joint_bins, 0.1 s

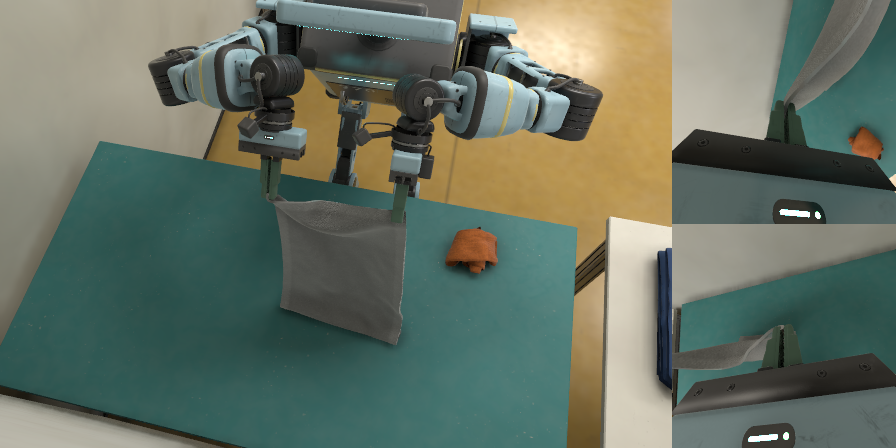R joints 143 28 -70 96 73 -102 64, 570 -126 1240, 69 0 -73, -1 -100 -1, 3. L joints 153 28 -85 96 81 -91 -24, 572 113 1238, 70 -1 -71, -71 1 -70, 3. Torso joints 376. Base. Camera 997 128 2106, -40 -13 -91, -21 98 -4

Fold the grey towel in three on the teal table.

131 133 121 142 139 129 142 0 126 133 129 143 133 126 139 0 128 128 128 128
